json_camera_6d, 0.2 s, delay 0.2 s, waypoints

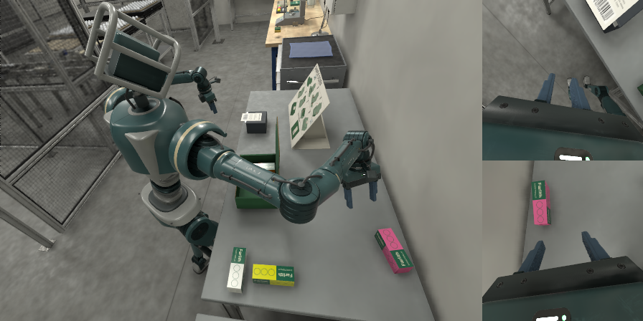R 393 131 756, 24 91 35, -96 28 -7, 72. L -150 -277 1259, 23 63 74, 48 59 -65, 30. Base. Camera 1701, -11 -71 -69
{"right": {"position": [0.393, 0.131, 0.756], "rotation": [0.155, 0.315, -0.936, -0.958, 0.278, -0.065], "gripper": 0.072}, "left": {"position": [-0.150, -0.277, 1.259], "rotation": [0.846, -0.508, 0.163, 0.479, 0.591, -0.649], "gripper": 0.030}, "base": [0.000, 0.000, 0.000]}

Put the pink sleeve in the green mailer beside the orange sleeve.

{"right": {"position": [0.424, 0.152, 0.752], "rotation": [0.158, 0.315, -0.936, -0.957, 0.281, -0.067], "gripper": 0.072}, "left": {"position": [-0.149, -0.277, 1.259], "rotation": [0.841, -0.514, 0.171, 0.489, 0.584, -0.648], "gripper": 0.030}, "base": [0.001, -0.001, 0.001]}
